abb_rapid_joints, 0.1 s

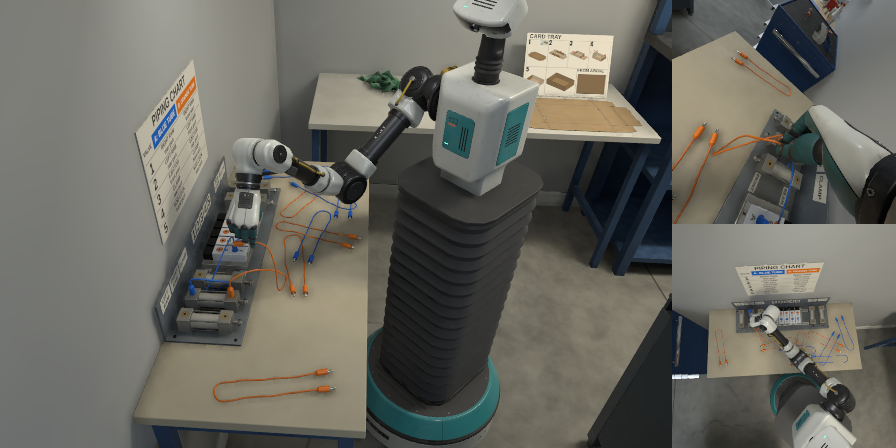R joints 43 6 90 29 -104 -35, 584 -209 1033, 1 -6 -100, 70 71 -4, 0, tips 13 44 125, 17 52 126, 7 45 63, -10 41 57, -22 41 51. Torso joints 399. Base. Camera 1092 661 1864, -53 -58 -61, -75 66 2
MoveAbsJ [43.3,6.2,89.8,28.9,-103.7,-35.3], vmax, fine, tool0;
g_MoveTo 0.0;
Set_thumb [13.3,43.8,125.1];
Set_index [17.0,51.8,125.8];
Set_middle [6.6,45.0,63.0];
Set_ring [-10.1,41.5,56.6];
Set_little [-21.6,41.2,51.1];
Set_torso [399.3];
Set_base [0.0,0.0,0.0];

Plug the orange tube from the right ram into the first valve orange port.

MoveAbsJ [40.8,0.8,94.0,28.0,-105.4,-52.0], vmax, fine, tool0;
Set_thumb [17.5,72.9,112.6];
Set_index [21.7,23.9,111.8];
Set_middle [6.6,45.0,62.8];
Set_ring [-10.0,42.9,55.6];
Set_little [-21.1,40.7,51.4];
Set_base [-0.1,-0.2,0.0];
